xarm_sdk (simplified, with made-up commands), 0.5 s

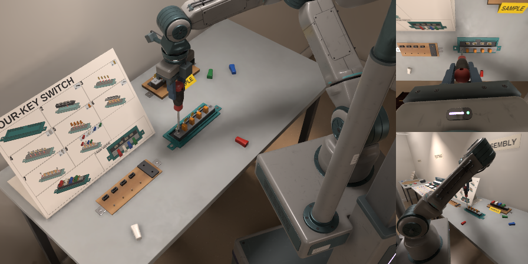R 357 396 211, 0 0 -100, 58 -81 0, 31. Base. Camera -538 646 1076, 63 -22 -75, -33 -95 1
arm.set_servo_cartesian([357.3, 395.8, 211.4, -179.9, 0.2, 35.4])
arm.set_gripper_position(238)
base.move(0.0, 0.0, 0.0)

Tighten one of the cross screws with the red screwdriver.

arm.set_servo_cartesian([356.5, 396.4, 211.6, -179.9, 0.1, 73.3])
arm.set_gripper_position(167)
